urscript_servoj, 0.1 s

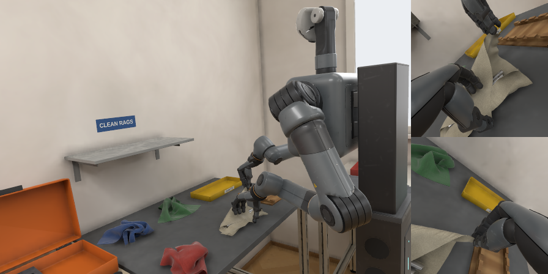R joints 25 48 -66 125 5 -83 84, 461 -96 92, -1 -1 -100, 99 -11 -1, 0, tips 15 42 124, 24 49 125, 6 47 124, -13 48 121. L joints -33 13 -45 119 -38 -42 37, 357 48 27, 20 -5 -98, -96 21 -21, 60, tips 17 -9 123, 27 -85 124, 6 -85 124, -16 -85 121. Torso joints 728. Base. Camera -297 927 502, 69 -71 -13, -72 -69 -8
servoj([0.4380, 0.8401, -1.1450, 2.1790, 0.0820, -1.4492, 1.4726]) # right
rq_move(255) # right
set_thumb([0.015, 0.042, 0.124]) # right
set_index([0.024, 0.049, 0.125]) # right
set_middle([0.006, 0.047, 0.124]) # right
set_ring([-0.013, 0.048, 0.121]) # right
servoj([-0.5793, 0.2345, -0.7905, 2.0761, -0.6715, -0.7372, 0.6461]) # left
rq_move(97) # left
set_thumb([0.017, -0.009, 0.123]) # left
set_index([0.027, -0.085, 0.124]) # left
set_middle([0.006, -0.085, 0.124]) # left
set_ring([-0.016, -0.085, 0.121]) # left
set_torso([0.728])
set_base([0.000, 0.000, 0.0000])

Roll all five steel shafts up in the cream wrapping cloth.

set_thumb([0.021, 0.075, 0.108]) # right
set_index([0.022, 0.029, 0.115]) # right
set_middle([0.006, 0.038, 0.119]) # right
rq_move(96) # left
set_thumb([0.017, -0.008, 0.123]) # left
set_base([0.000, 0.000, -0.0002])
